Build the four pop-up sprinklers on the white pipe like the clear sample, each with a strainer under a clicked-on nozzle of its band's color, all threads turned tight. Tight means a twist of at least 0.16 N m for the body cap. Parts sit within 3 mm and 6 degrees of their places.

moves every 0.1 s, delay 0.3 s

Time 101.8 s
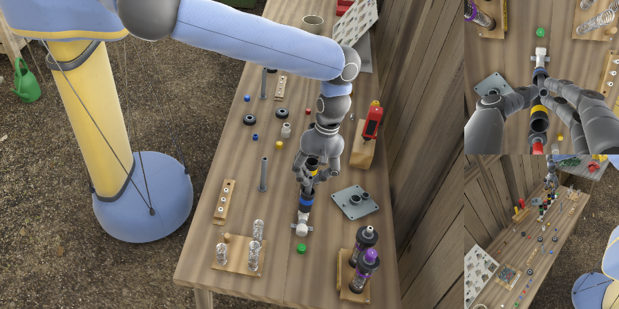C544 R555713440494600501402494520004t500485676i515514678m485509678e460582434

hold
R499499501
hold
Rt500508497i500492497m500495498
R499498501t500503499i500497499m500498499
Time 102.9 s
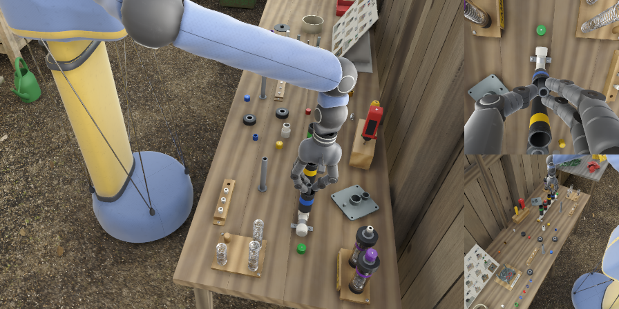C544 R555717441494600501402494520009t500482677i515516678m485511678e460584434

R468470481500506500500t500490500i500511500m500515500e469486482
R458480473500508500500
R454492471500509500500
R453502470500509500500
R453507471500509500500
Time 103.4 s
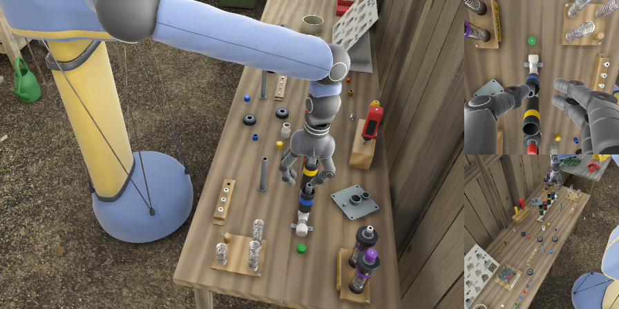C544 R546705435495600501404495526040t500468677i515530678m485530678e450578428

R454510472500509500500
R454513472500509499500
R455515472500509499500e462509489
R455517472500509500500
R458519473499508500500
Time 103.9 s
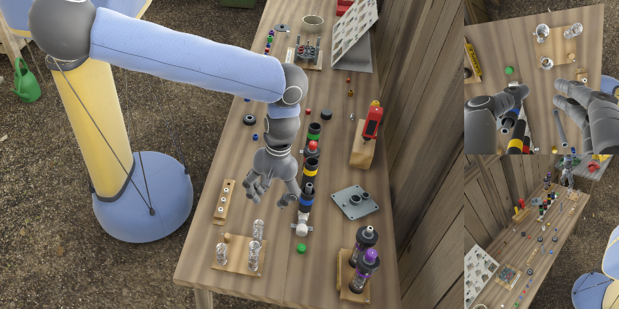C544 R519709417497600502410496543041t500468677i515531678m485531678e420582416

R458523474499508500500
R465522479500507499500
R473520484500505499500
R483515490499503500500
R490512495499502500500
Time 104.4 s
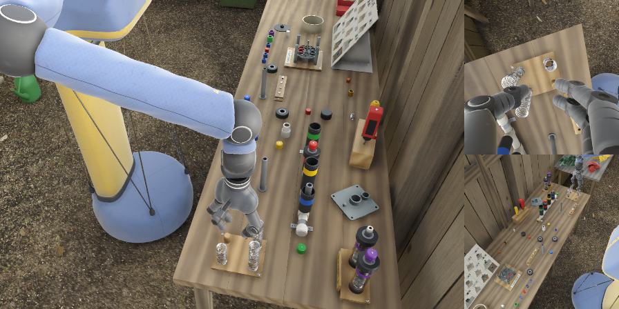C544 R496721403498600502417497556041t500468677i515531678m485531678e401587412

R497506499500501500500
hold
R499498501
hold
R499499502t500504500i500496500m500496500
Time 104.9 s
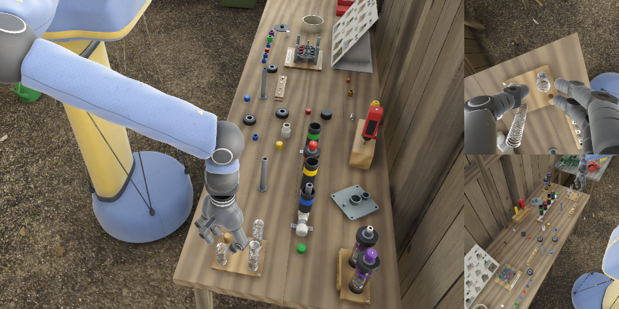C544 R492727399498600502419497559041t500468677i515531678m485531678e398589411

R499505502t500505500i500495500
R499512502t500505500m500496500
R499514502t500505500i500495500m500496500
R499512502t500505500i500495500m500496500
R498509501t500505500i500495500m500496500e509501501
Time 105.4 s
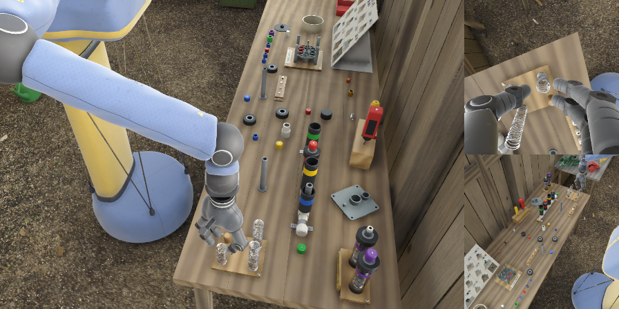C544 R491730400497600502419497559032t500472677i515527678m485527678e399589411

R499506501t500505500i500495500m500496500
R500502501t500505500i500495500m500496500
Rt500500499i500499500m500499500
Rt500504498i500497499m500498499
Rt500508497i500494498m500494498
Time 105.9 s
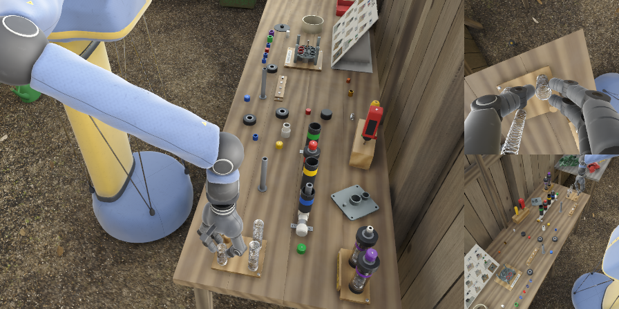C544 R491736400498600502419497559021t500479677i515521678m485523678e402590412

R499498501t500512496i500492497m500492497
R499492501i500492497
R499484501t500511496i500491497m500492498
R499473502
R499463503
R503456505500499500500
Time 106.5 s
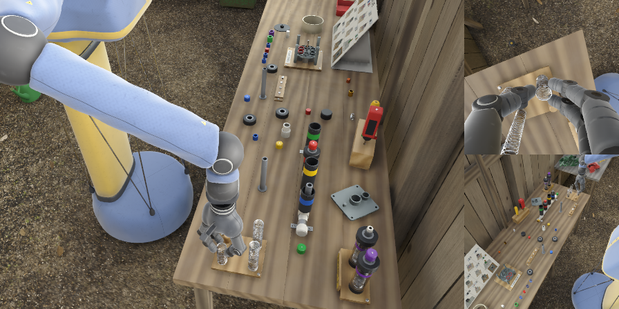C544 R491734399498600502419497559018t500480676i515520678m485522677e401590412

R510452508500498500500
R520456514500496501500e515487502
R528462519500495501500
R535469524500493501500
R537475527500492501500
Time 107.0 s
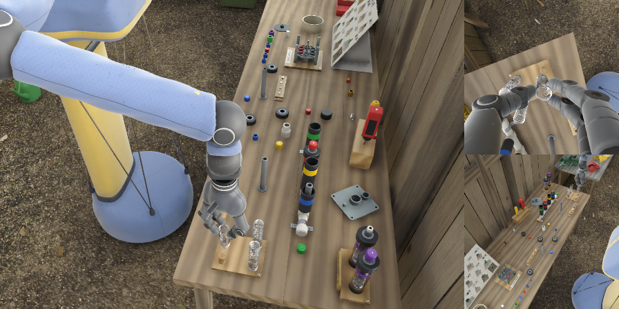C544 R496711403498600502417498556018t500480676i515520678m485522678e397585411

R539480528500492500500
R540483528500492500500
R541486529500492500500
R541489529500492500500e545489514
R541491529500491500500e546491516
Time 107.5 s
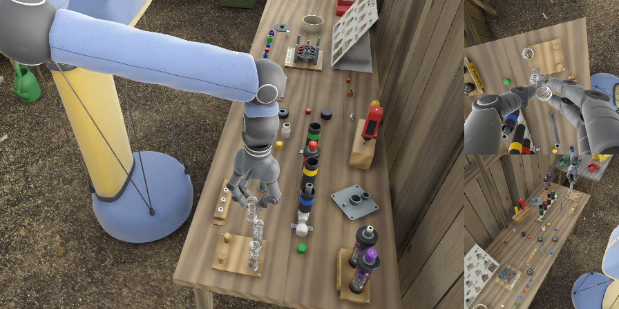C544 R516699416497600502410497544018t500480676i515520678m485522678e415579415

R542492529499491500500e547494518
R542494530499492499500
R541495529500492499500
R534497525500493500500
R529498521500494500500
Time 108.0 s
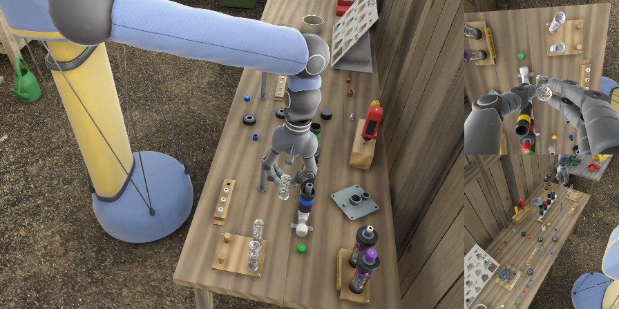C544 R540696430497600501405497530018t500480676i515520678m485522678e439574423

R521498515500496499500
R514498511500497499500
R506498506
hold
hold
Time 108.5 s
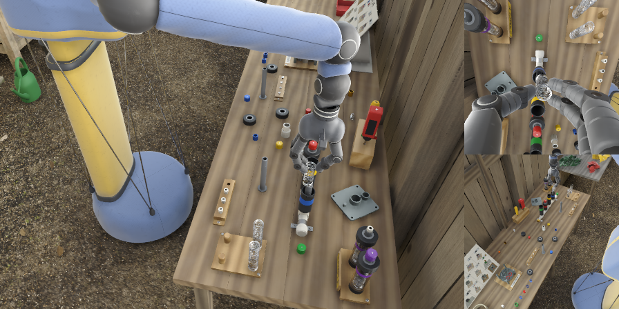C544 R554696440497600501402497520018t500480676i515520678m485522678e453574430

R499500501
R499503501501500500500
R499507501
R499511501
R499514501
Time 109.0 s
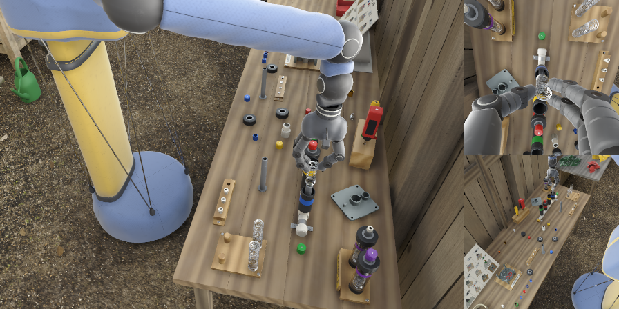C544 R555696440497600501402497520018t500480676i515520678m485522678e454575431

R499516501e509508505
R498522501
R499527502
R499530502
R499528501
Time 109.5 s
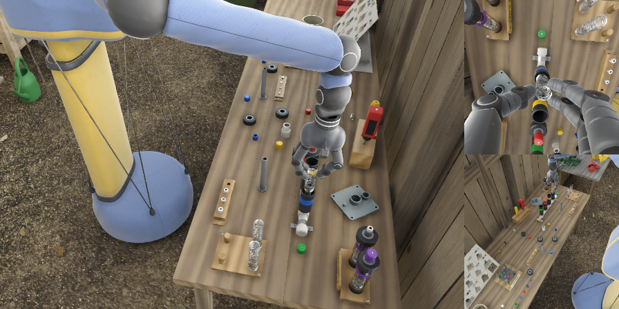C544 R555706440497600502402496520018t500480676i515520678m485522678e456578432

R499520501
R498510501
R499502501
hold
hold
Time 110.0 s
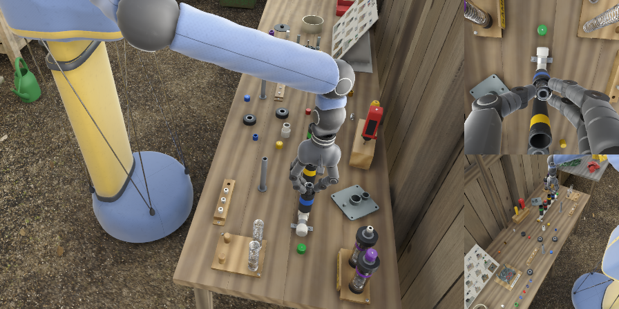C544 R555719440497600502402496520018t500480676i515520678m485522678e458585433

Rt500505499i500495499m500496499
Rt500499500i500499500m500499500
R499497502t500499500i500502500m500502500
R499494502t500498500i500503500m500503500
R499486502t500497500i500504500m500504500
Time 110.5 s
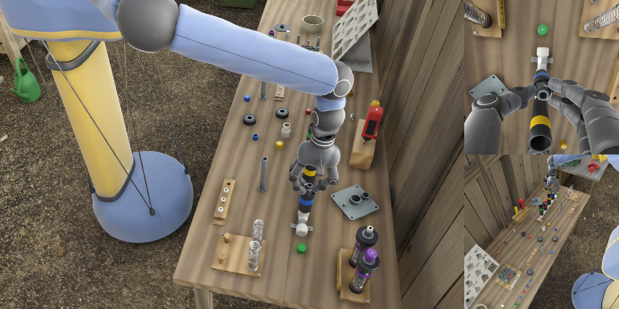C544 R555719440497600502402497520019t500479677i515520678m485522678e458585433

R497476505t500491500i500508500m500508500
R493467517t500483500i500515500m500515500
R489463531t500480500i500520500m500519500e495482498
R486470543t500485500m500514500
R483480549
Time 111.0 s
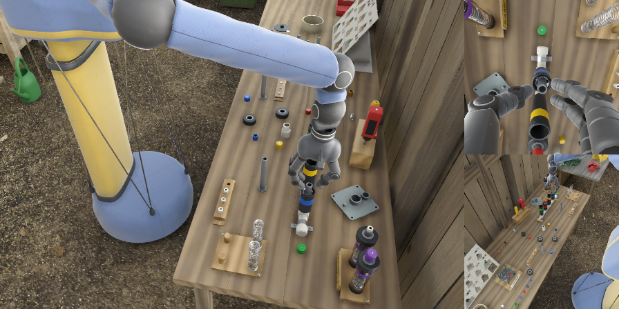C544 R554711443497600502402497520038t500469677i515529678m485531678e455581431

R482491552
R482497554
R482502554500500500500
R482504554e509504505
R482506553e512503507
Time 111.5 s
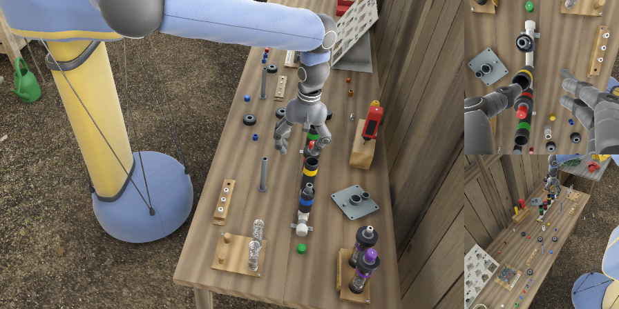C544 R546702468498600501402497520067t500455677i515544678m485544678e453577430

R482507553e514506508
R481510552e515508509
R482511552500500499500e516508510
R482514552e518513512
R483514552e521513515
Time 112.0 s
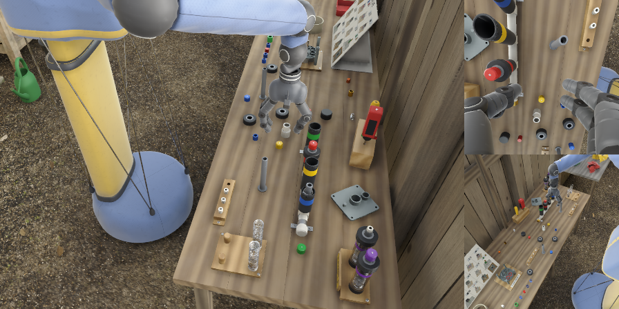C544 R537706496498600500402498520067t500455677i515544678m485544678e460578434

R483516550e522513516
R483517550e524514519
R483519550e525516521
R483521549500499499500e524518521
R484522548
